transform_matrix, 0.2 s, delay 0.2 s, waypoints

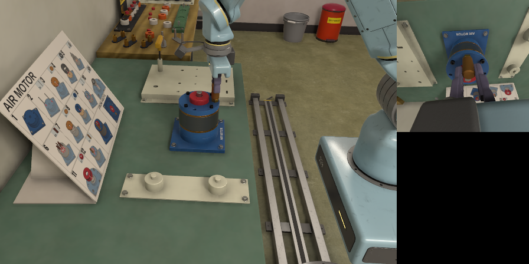R 452 -201 144, 0 0 -100, -17 98 0, 19. Base. Camera 463 624 574, 3 -81 -58, -100 -5 2
matrix: -0.985 -0.174 -0.001 0.452 -0.174 0.985 0.002 -0.201 0.000 0.002 -1.000 0.144; gripper: 0.019
base: 0.000 0.000 0.000

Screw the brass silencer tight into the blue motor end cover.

matrix: -0.564 0.826 0.001 0.444 0.826 0.564 0.001 -0.198 0.001 0.001 -1.000 0.144; gripper: 0.000
base: 0.000 -0.001 0.000
